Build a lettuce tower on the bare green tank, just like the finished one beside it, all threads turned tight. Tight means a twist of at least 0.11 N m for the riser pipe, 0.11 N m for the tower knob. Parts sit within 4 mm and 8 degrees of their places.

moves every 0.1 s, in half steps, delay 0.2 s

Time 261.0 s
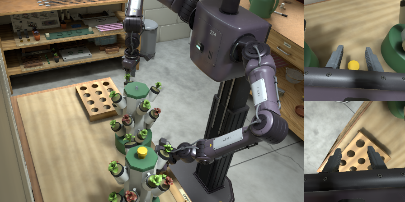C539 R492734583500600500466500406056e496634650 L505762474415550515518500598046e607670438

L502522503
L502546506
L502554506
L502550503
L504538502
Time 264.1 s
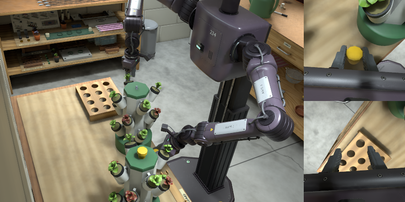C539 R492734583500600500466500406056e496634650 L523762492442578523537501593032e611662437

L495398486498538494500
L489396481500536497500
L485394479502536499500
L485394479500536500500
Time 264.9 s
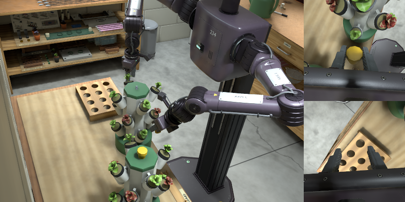C539 R492734583500600500466500406056e496634650 L520717485465581547580500559032e616645436

L476394500505528504500
L468398520509522506500
L459414546514510510500
L452432571519496513500e475494503
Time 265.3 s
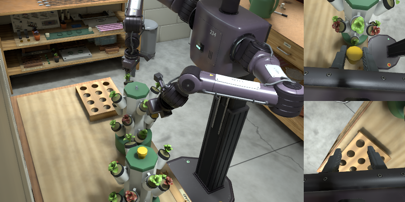C539 R492734583500600500466500406056e496634650 L514694485475578557591500541032e609637437

L451454586525486514500e486512498
L450472592525478514500e483524497
L449482595525474514500e479526498
L451484591525474514500e474526498
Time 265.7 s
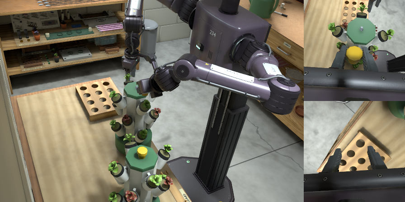C539 R492734583500600500466500406056e496634650 L503684503463566565588502548032e604639437

L460494575522478511500e471524501
L471502557519482509500
L486504532
L499502508502496503500
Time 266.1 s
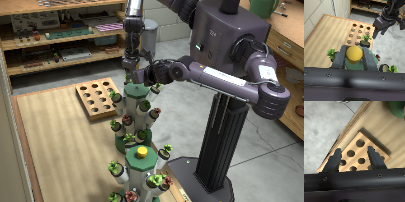C539 R492734583500600500466500406056e496634650 L494682519447551568579500562032e599644437

hold
hold
hold
hold
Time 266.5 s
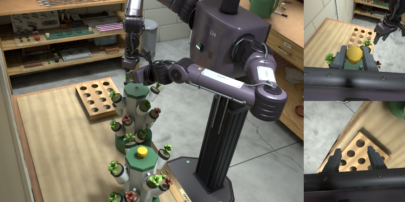C539 R492734583500600500466500406056e497634650 L493683520445550567578500563032e598644437

hold
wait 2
L512516511
L522532521
L523534523
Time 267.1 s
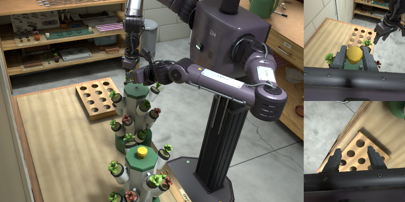C539 R492734583500600500466500406056e496634650 L494684521446550567578500563032e599645437

L518532519
L511528512
L505526504
L503522500
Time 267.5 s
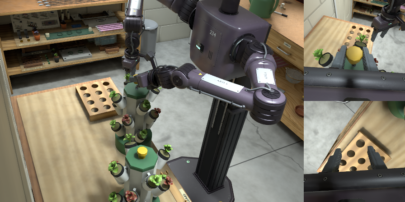C539 R492734583500600500466500406056e497634650 L497692525445550567578500563032e599648436

L503518500
L503516500
L503516498
L502512499
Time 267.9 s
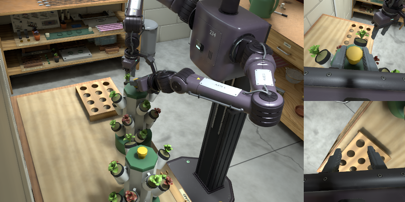C539 R492734583500600500466500406056e496634650 L498696525445550567578500563032e598650436

L503504500
hold
hold
L503504500499500498512
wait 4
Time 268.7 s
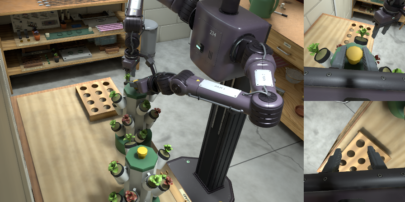C539 R492734583500600500466500406056e496634650 L497697525445550567578500563032e598650437

hold
L502498499494486495500
L504496495484460484500
L505496494481444477500e458458510
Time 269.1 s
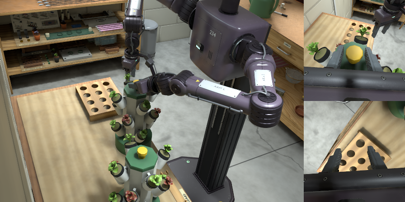C539 R492734583500600500466500406056e496634650 L497698525445551566577500564044e598650437

L505498494480440472500
L504500495484440470500
L502500496485438469500
L501500494489438466500
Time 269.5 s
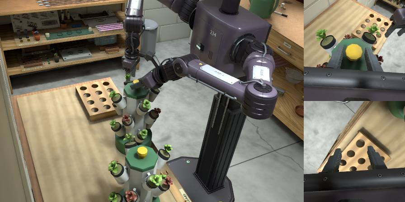C539 R492734583500600500466500406056e496634650 L498697523436569533545499589044e584639441

L503500498493438466500e402424586
L508500497499438464500e429412594
L509500496503436466500e452414592
L509502496506438467500e468428583
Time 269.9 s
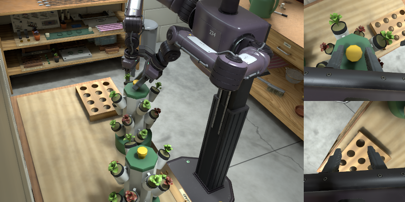C539 R491734583500600500466500406056e496634650 L498698522448585500500499600044e563622459

L508502497511438468500e477444572
L506502498517438468500e485458559
L507502500518440470500e492470547
L507500500520440473500e492490527
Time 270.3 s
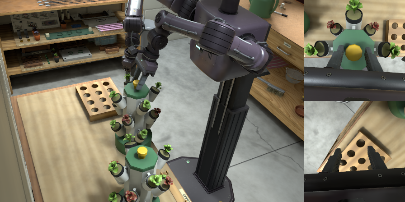C539 R492734583500600500466500406056e496634650 L499698522475596487453499588044e558609475

L507500503526440477500
L506502501520454483500
L506502498510478493500
L504500499
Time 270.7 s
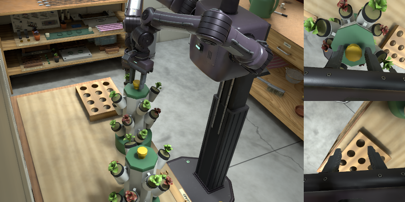C539 R492734583500600499466500406056e496634650 L500699522498600498419500559044e557610476

L504498502500500500500
hold
hold
hold
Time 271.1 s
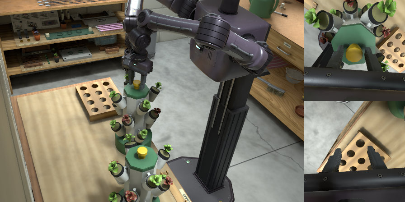C539 R492734583500600500466500406056e497634650 L500699522500600500416500554044e556611476

hold
L504498495
hold
hold
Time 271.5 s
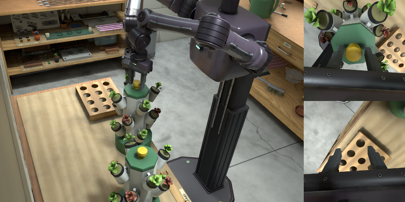C539 R491734583500600500466500406056e496634650 L500699522500600500416500554044e556611476

L504500499
hold
L503498498500500500491
L503498498
hold
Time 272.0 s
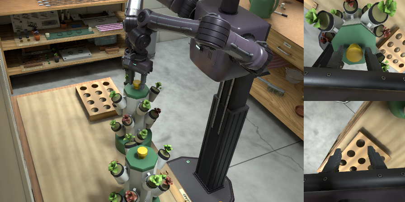C539 R492734583500600500466500406056e496634650 L500699522500600500416500554044e557611476

hold
hold
L504500499500500500491
hold
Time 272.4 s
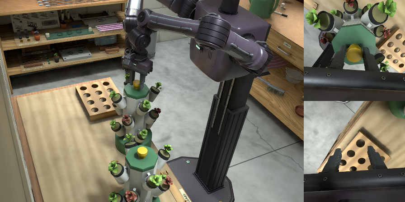C539 R492734583500600500466500406056e496634650 L500699522500600500416500554035e557611476

hold
L504500499500508500500
L504500499500542500491e502488510
L504502499500580500500
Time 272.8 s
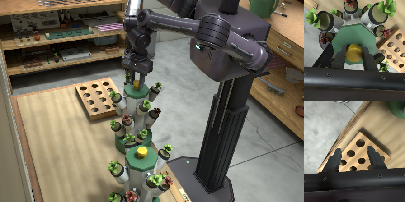C539 R492734583500600500466500406056e496634650 L500699522500600500417500556032e557610476

L504502499500596500500
L504502499500600500500
L504502499500600500500e507476520
L504502499500600500500
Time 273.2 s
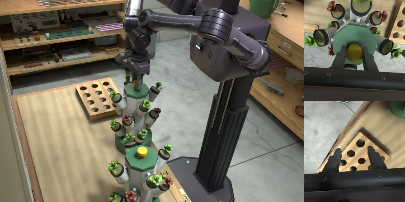C539 R492734583500600500466500406056e496634650 L500699522500600500471500596032e558606479

L504502499500600500500
L504502499500598500500
L504502499500598500500e507480524
L504502499500600500500
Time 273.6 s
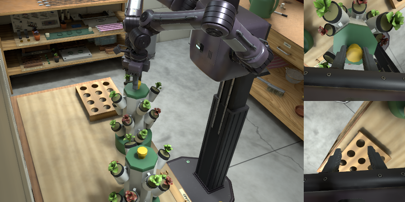C539 R492734583500600500466500406056e496634650 L500699522500600500544500590032e561601483

L504502499500600500500
L504502499500600500500
L504502499500600500500
L504502499500600500500e507482534
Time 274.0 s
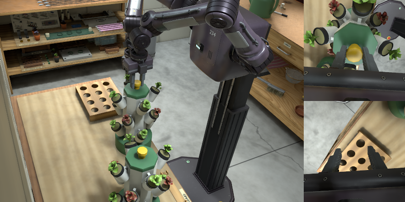C539 R492734583500600500466500406056e496634650 L500699522500600500594500534032e563596488

L504502499500600500500
L504502499500600500500e501494519
L504502499500598500500
L503502498500592500500
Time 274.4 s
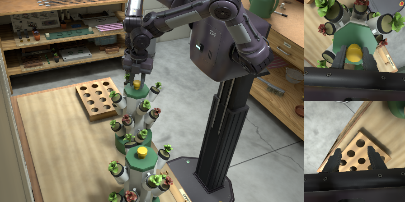C539 R492734583500600499466500406056e496634650 L500699522500600500591500460032e565592494

L504502499500558500500
hold
hold
hold
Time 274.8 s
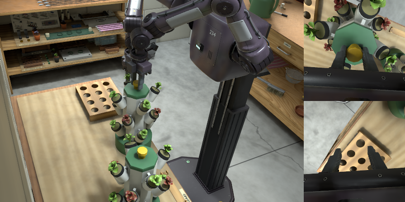C539 R492734583500600499466500406056e496634650 L500699522500600500565500424032e567590497

L504502499500500500511
hold
hold
hold
hold
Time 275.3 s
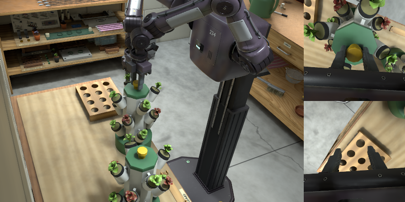C539 R492734583500600500466500406056e496634650 L500700522500600500565500424043e566590497

hold
L503498500500476500500
L502498499500432500500
L502500499500404500500
L503500498500396500500
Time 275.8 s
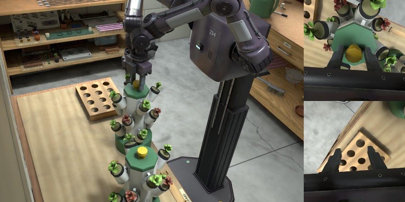C539 R492734583500600499466500406056e496634650 L500700522500600500575500434043e566592495

L503498498500394500500
L503498500500394500500
L504498499500396500500
L504498499500396500500
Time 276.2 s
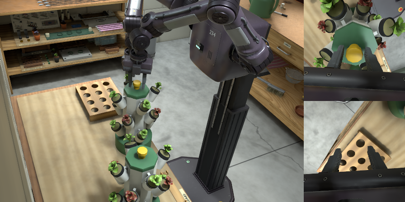C539 R491734583500600500466500406056e496634650 L500700522500600500600500508043e563596488

L503500500500394500500
L503500500500394500500
L503500498500394500500e488522484
L503498498498394501500
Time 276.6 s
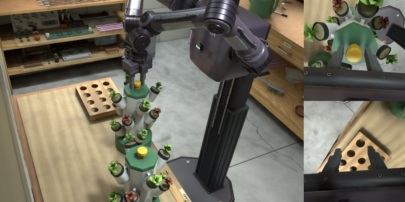C539 R492734583500600500466500406056e496634650 L500700522500600500563499578043e560602482

L504498499498396501500
L503500500500396500500
L504500499500394500500
L504498499500394500500
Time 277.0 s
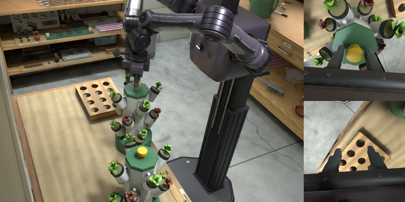C539 R492734583500600499466500406056e496634650 L500700522500600500488500599043e558607478

L503498500500396500500e494508499
L503500500500396500500e498498504
L504500499500394500500e499496506
L504498499500394500500e498502501
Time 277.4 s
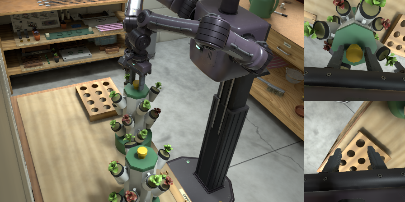C539 R491734583500600500466500406056e496634650 L500700522500600500420500560043e557610476

L504498499500396500500e498500504
L503498498500394500500e496504501
L503498498500394500500e497502502
L503500500500394500500e496506501
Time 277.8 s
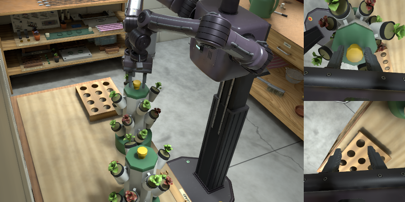C539 R492734583500600500466500406056e496634650 L500700522500600500401500483043e557610476

L503500500500394500500e498500504
L504498499500396500500e497502502
L504498499500396500500e498500501
L503498498500394500500
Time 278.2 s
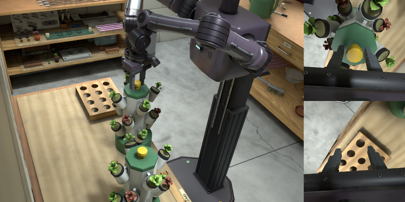C539 R492734583500600500466500406056e496634650 L500700522500600500444500417043e557610476

L503500498500418500500e495512496
L503500498500462500500
hold
hold
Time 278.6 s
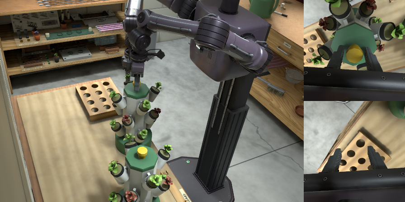C539 R492734583500600500466500406056e496634650 L500700522500600500507500400043e556611476

L503498500501500502500
hold
L504500499500500500500
L504500499500500500491
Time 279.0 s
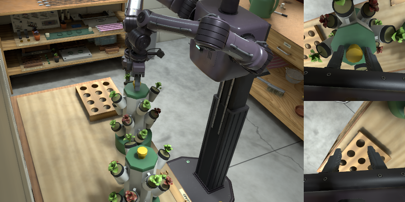C539 R492734583500600499466499406056e496634650 L500700522500600500508500400043e556611475

hold
hold
hold
L503498498500500500491
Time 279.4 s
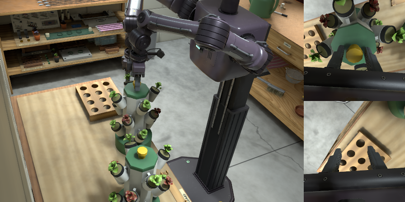C539 R492734583500600500466500406056e496634650 L500700522500600500508500400034e556611475

hold
hold
hold
L504498499500524500491
L504498499500568500500
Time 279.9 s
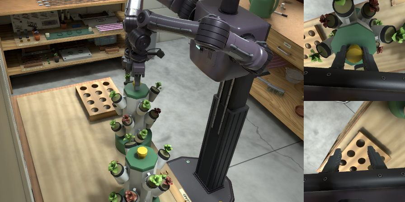C539 R492734583500600500466500406056e496634650 L500700522500600500508500400032e556611475

L504498499500596500500e504478517
L504498499500604500500
L503500500500608500500
L503498500500608500500e508476521
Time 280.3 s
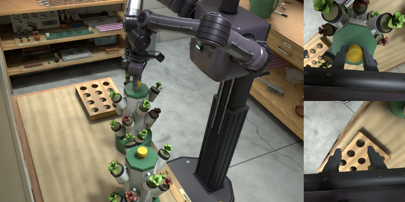C539 R492734583500600500466500406056e496634650 L500700522500600500456500410032e558607478

L504498499501606502500
L504498499501606502500e511476522
L503498500500606500500
L504498499500606500500
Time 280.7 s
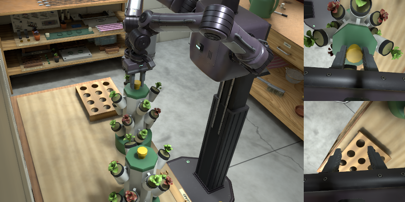C539 R492734583500600500466500406056e496634650 L500700522500600500404500471032e560602482

L504498499501606502500e510478528
L504498499501608502500
L504498499500608500500
L503498500500606500500
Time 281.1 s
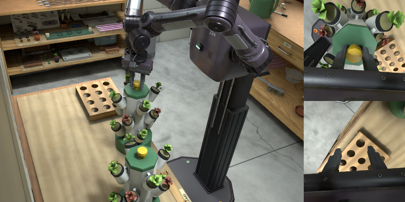C539 R491734583500600500466500406056e496634650 L500700522500600500413500550032e563597487

L504498499501606502500e507480531
L504498499501606502500e506486523
L504498499501606502500
L504498499501606502500e499500506
